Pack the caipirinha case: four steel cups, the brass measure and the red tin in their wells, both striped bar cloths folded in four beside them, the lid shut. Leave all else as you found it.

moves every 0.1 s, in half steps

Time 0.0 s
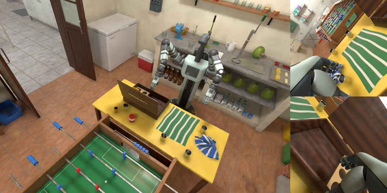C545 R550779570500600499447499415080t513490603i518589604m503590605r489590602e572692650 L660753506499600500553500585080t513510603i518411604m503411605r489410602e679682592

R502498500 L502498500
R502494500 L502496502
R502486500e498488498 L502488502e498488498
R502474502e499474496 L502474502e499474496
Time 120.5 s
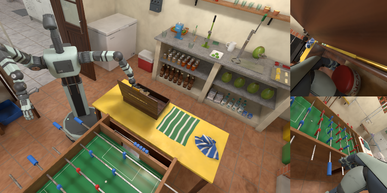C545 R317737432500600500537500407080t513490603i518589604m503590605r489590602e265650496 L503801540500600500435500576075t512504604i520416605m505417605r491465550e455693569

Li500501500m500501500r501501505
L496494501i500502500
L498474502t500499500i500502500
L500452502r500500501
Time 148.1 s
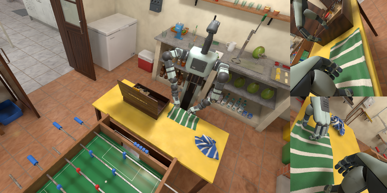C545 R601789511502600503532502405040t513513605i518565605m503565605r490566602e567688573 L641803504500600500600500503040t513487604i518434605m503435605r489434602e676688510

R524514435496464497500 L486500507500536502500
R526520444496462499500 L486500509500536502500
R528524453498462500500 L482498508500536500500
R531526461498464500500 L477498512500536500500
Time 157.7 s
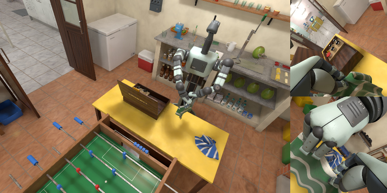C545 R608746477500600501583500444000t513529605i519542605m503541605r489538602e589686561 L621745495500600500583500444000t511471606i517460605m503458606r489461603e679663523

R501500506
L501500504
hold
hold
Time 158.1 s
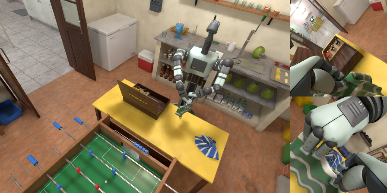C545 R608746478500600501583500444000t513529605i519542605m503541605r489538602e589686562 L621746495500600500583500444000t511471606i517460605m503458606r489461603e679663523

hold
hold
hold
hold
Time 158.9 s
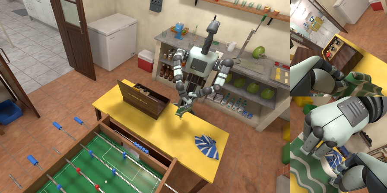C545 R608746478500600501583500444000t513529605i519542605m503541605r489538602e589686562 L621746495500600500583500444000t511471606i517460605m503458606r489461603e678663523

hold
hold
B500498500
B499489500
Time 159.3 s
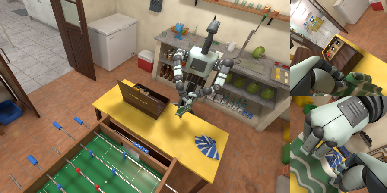C545 R608746478500600501583501444000t513529605i519542605m503541605r489538602e588686562 L621746495500600500583500444000t511471606i517460605m503458606r489461603e678663523

B498476500
R492496511498502500500 L492498509 B497462500
B496452500
R489498512 B495445500
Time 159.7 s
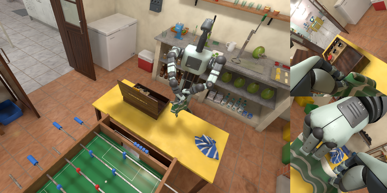C545 R593746488500600500582500443000t513529605i519542605m503541605r489538602e575685571 L606746506500600500583500444000t511471606i517460605m503458606r489461603e665663532

B495444499
B496446500
B496453500
B497462500
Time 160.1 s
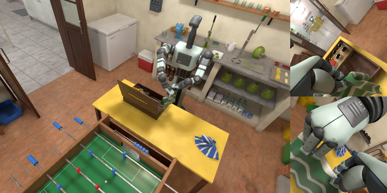C545 R573746502500600500582500443000t513529605i519542605m503541605r489538602e556685584 L586746519501600500583500444000t511471606i517460605m503458606r489461603e646663545

B498474500
B499487500
hold
hold
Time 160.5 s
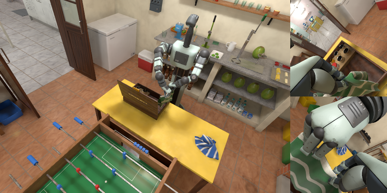C545 R569746504500600500582500443000t513529605i519542605m503541605r489538602e550686588 L582746522500600500583500444000t511471606i517460605m503458606r489461603e640663549

hold
hold
hold
hold
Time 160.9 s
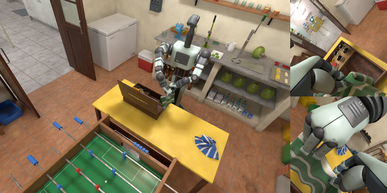C545 R570746504500600500582500443000t513529605i519542605m503541605r489538602e550685588 L582746522500600500583500444000t511471606i517460605m503458606r489461603e640663549

hold
hold
hold
hold
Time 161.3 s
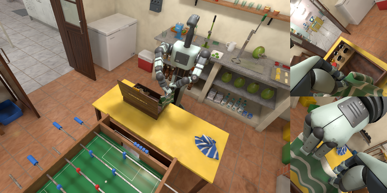C545 R570746504500600500582500443000t513529605i519542605m503541605r489538602e550685588 L583746522500600500583500444000t511471606i517460605m503458606r489461603e640663549

hold
hold
hold
hold
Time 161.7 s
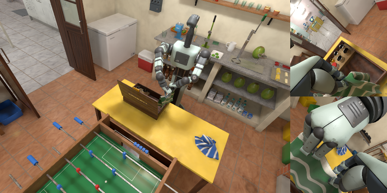C545 R570746504500600500582500443000t513529605i519542605m503541605r489538602e550685588 L582746522500600500583500444000t511471606i517460605m503458606r489461603e640663549

R497498505 L497498505
R480496518 L480496518
R461496533 L459498530
R453510537 L451512537
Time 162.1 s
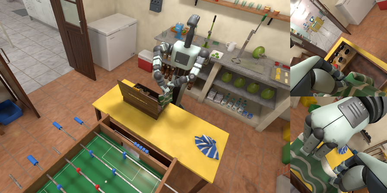C545 R564746508500600500582500443000t513529605i519542605m503541605r489538602e546683591 L577746526500600500583500444000t511471606i517460605m503458606r489461603e637663551

R459530532 L458530534
R476552517500498500500 L477552520
R497566505 L495566505
R506572501 L502570498
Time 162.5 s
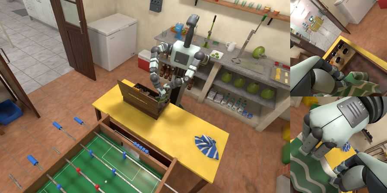C545 R559758511500600500583500444000t513529605i519542605m503541605r489538602e542686592 L572758529500600500583500444000t511471606i517460605m503458606r489461603e631668550

R504572501 L504570499
R502570502 L504570503
R501568506 L501570506
R498568510 L496570507
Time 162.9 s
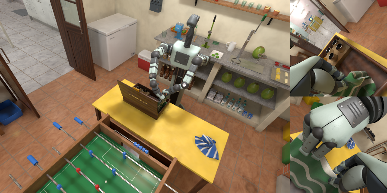C545 R560774511500600500583500444000t513529605i519542605m503541605r489538602e542696589 L572774529500600500583500444000t511471606i517460605m503458606r489461603e627678547

R490566510 L490566510
R476558519 L476558519
R463548529 L461548529
R456544536 L454544535
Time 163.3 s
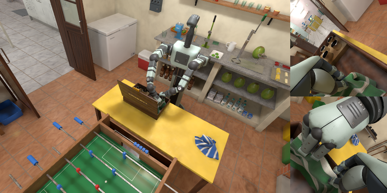C545 R553787515500600500583500444000t513529605i519542605m503541605r489538602e540704589 L565787533500600500583500444000t511471606i517460605m503458606r489461603e622689546

R453542537 L454542535
R454542535 L454542535
R456542534 L456542534
R456542534 L457542532500502502500
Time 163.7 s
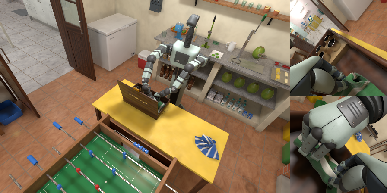C545 R542797523500600500583500444000t513529605i519542605m503541605r489538602e534710593 L555797541500600500583500444000t511471606i517460605m503458606r489461603e616699549

R456542534 L457542532
R459540532 L459540532
R463538531 L463538531
R475532523 L473532523
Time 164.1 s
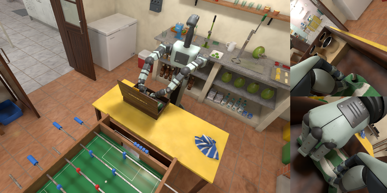C545 R533807529500600500583500444000t513529605i519542605m503541605r489538602e530718597 L545807547500600500582500443000t511471606i517460605m503458606r489461603e612711553

R485526515 L483528515
R496514507 L495514505
hold
L504498501
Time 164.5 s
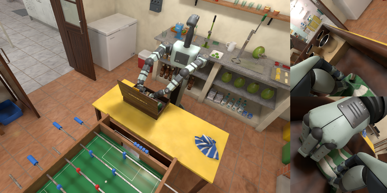C545 R532810530500600500583500444000t513529605i519542605m503541605r489538602e530722598 L544809548500600500583500444000t511471606i517460605m503458606r489461603e611717554

hold
R502498502
hold
L506498501
L506496499
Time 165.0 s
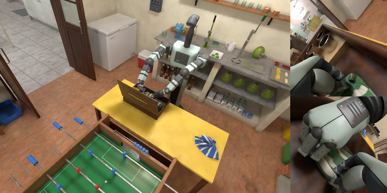C545 R531810530500600500583500444000t513529605i519542605m503541605r489538602e530722598 L544810548500600500583500444000t511471606i517460605m503458606r489461603e611717554

hold
hold
hold
R501496504t501516494i498493497m501497498r500502500 L501498504t503481494i499508497m501504498r500499500
R499496506t500505498i499503500m500506500r500507500 L499498506t502493497i500497500m500495499r499490501
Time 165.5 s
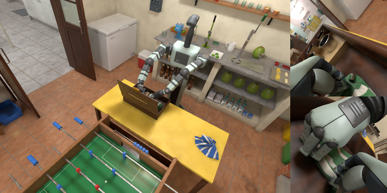C545 R531809530500600500583500444000t513529605i519542605m503541605r489538602e530722598 L544809548500600500583500444000t511471606i517459605m503458606r489460603e611717554

R494496507t499493499i500516501m500516500r499516501 L494496507t501506499i501485502m500486500r500485500
R494494509t499488500i499516501m500519501r500521500 L492494509t501511499i501482501m500483499r500483500
R494494511t499487500i499516499m500514499 L492494511t501513500i501480500m501486500r501490499
R492492511i499507499m500507499 L492494511t501508500i500488499r501492499
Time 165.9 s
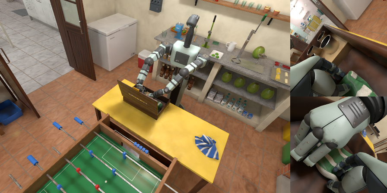C545 R529809532500600500583500444025t512521604i518558606m503559606r489558602e528721599 L542809549500600500583500444023t512479605i518445607m503442605r489444603e610717555

R490492510t500497500 L492494511i500494499m500498500r501495499
R492494511 L492488509i500499499
L499470504i500501499
R506498501 L509450498500498500500e507444485
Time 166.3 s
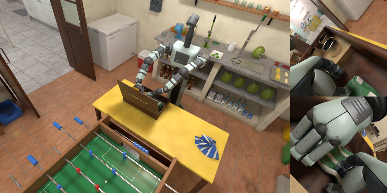C545 R527808533500600500583500444031t513517604i517561605m503561605r489561602e527720600 L540806550500600500583500444030t513483605i518439605m503439605r490439602e609715556

R515500495 L526442483500488500500e523428470
R522502490 L542444464500478500500t500499500
R522502490 L553458452500470500500
R520504492 L556470448500466500500
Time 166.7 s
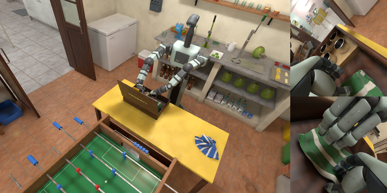C545 R530809531500600500583500444031t513517604i517561605m503561605r489561602e529722598 L547795544500600500590500457030t513482605i518439605m503439605r490439602e615698550

R513502497 L549474449500464500500
L540474453500464500500
R504496503 L535474458500464500500
L535472458498464500500
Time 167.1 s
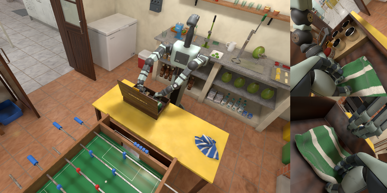C545 R531810530500600500583500444031t513517604i517561605m503561605r489561602e530723598 L556789533500600500599500483030t513482605i518439605m503439605r490439602e622688546

L537472459498464500500
R504492503 L535474458500464500500
R504472503 L536474456500464500500
R502450502500502500500 L536474456500464500500
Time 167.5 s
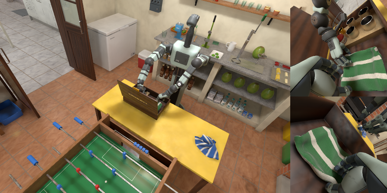C545 R532807530500600500583500444031t513517604i517561605m503561605r489561602e529720598 L564783523500600500599500511030t513482605i518439605m503439605r490439602e628680545

R504440503500512500500 L535472458500464500500
R509442504500520500500e480430508 L535472458500464500500
R511454504500528500500 L535472458498464500500
R512466502500534500500 L535474458498464500500
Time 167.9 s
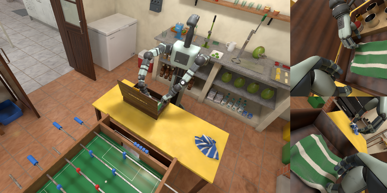C545 R533796530500600500574500433031t513517604i517561605m503561605r489561602e525704600 L571777513500600500592500538030t513482605i518439605m503439605r490439602e633674545

R514472503500536502500 L533476460500466500500
R514474503500534502500 L532478464500470500500
R512474500500534500500 L524482472498476500500
R512474500500536500500 L516486483500484500500
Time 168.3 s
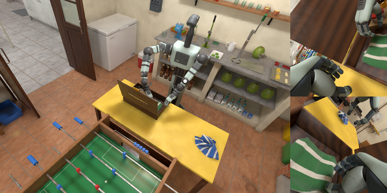C545 R535790530499600500553500415031t513517604i517561605m503561605r489561602e524694602 L577773505500600500581501559030t513482605i518439605m503439605r490439602e636670545

R512476502500536500500 L508494493500492500500
R514476501500534500500 L504496499
R514476501500534500500
R514476501500536500500
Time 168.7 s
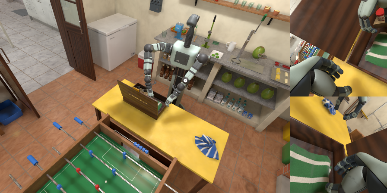C545 R538785530500600500528500404031t513517604i517561605m503561605r489561602e525687604 L578772504500600500579500561030t513482605i518439605m503439605r490439602e637670546

R514474501500536500500 L502500502
R512476500500534500500
R514476501500534500500
R512476500500534500500
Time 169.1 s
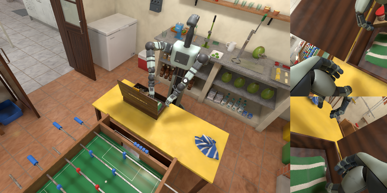C545 R541780530500600500501500400031t513517604i517561605m503561605r489561602e528681603 L578772504500600500579500561030t513482605i518439605m503439605r490439602e637670546

R512474500500536502500e518486492
R514476501500536502500
R512478500500534500500
R510478500500530500500
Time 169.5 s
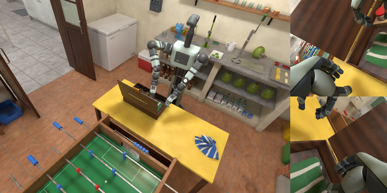C545 R543775530500600500474500403031t513517604i517561605m503561605r489561602e533677602 L578772504500600500579500561030t513482605i518439605m503439605r490439602e637670546

R510484502500522500500
R507490504500516500500
R504494503
R502496502
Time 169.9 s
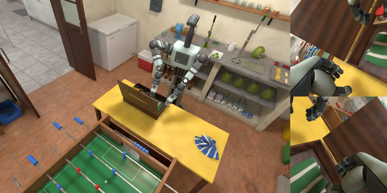C545 R544772530500600500462500407031t513517604i517561605m503561605r489561602e536675600 L578772504500600500579500561030t513482605i518439605m503439605r490439602e637670546

R500498502500500500500
hold
hold
hold
R502498500
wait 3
B500502500
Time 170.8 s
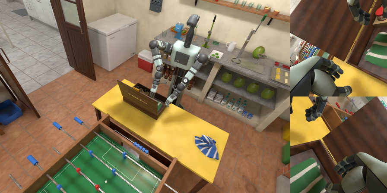C545 R544772530500600500462500408031t513517604i517561605m503561605r489561602e536675600 L578772504500600500579500561030t513482605i518439605m503439605r490439602e637670546

B502507500
R504500501 B504514501
B505521502
B506529502
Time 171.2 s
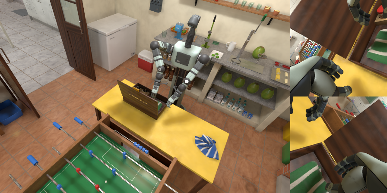C545 R548772526500600500462500407031t513517604i517561605m503561605r489561602e541676595 L582772500500600500579500561030t513482605i518439605m503439605r490439602e641670541

B508536502
B510541503
B511547503
B512551503
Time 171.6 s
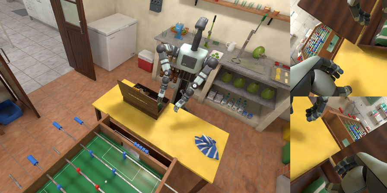C545 R564772512500600500463500407031t513517604i517561605m503561605r489561602e555675582 L598772487500600500578500562030t513482605i518439605m503439605r490439602e656670529

B513555503
B514559504
B515563504
B515565505
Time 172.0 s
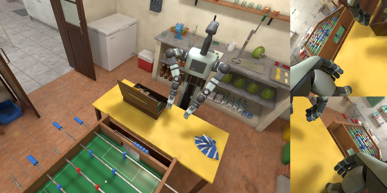C545 R584772493500600500464500407031t513517604i517561605m503561605r489561602e575675563 L619772468500600500578500563030t513482605i518439605m503439605r490439602e677670511

B515565505
B515565505
B515564504
B515562504
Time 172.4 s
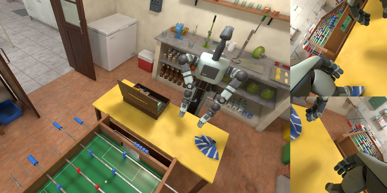C545 R609772472500600500465500406031t513517604i517561605m503561605r489561602e598675542 L644772447500600500577500564030t513482605i518439605m503439605r490439602e701670491

B514560504
B513557504
B513555503
B512550503
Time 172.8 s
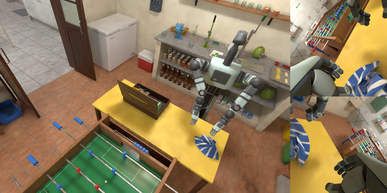C545 R631772454500600500467500406031t513517604i517561605m503561605r489561602e619675524 L666772430500600500576500565030t513482605i518439605m503439605r490439602e722670474

B510544503
B509538503
B508532502
B506524501
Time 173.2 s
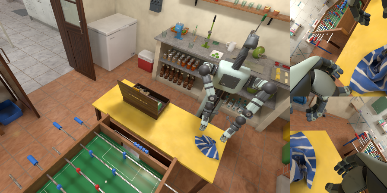C545 R646772441500600500467500405031t513517604i517561605m503561605r489561602e633675511 L681772417499600500575501566030t513482605i518439605m503439605r490439602e736670463

B504518501
B502511501
hold
hold
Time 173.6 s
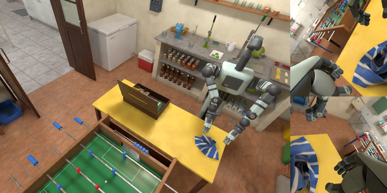C545 R651772437500600500468500405031t513517604i517561605m503561605r489561602e637675508 L686772414499600500575500566030t513482605i518439605m503439605r490439602e741670459

hold
hold
hold
hold
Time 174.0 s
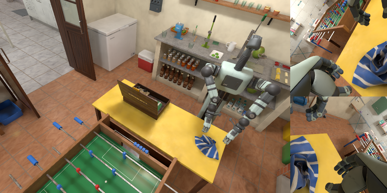C545 R650772438500600500468500405031t513517604i517561605m503561605r489561602e637675508 L685772414500600500575500566030t513482605i518439605m503439605r490439602e741670459

hold
hold
hold
R492516498500492500500t500498500i500502500m500502500r500503500 L493520494500494500500t500502500i500498500m500498500r500498500
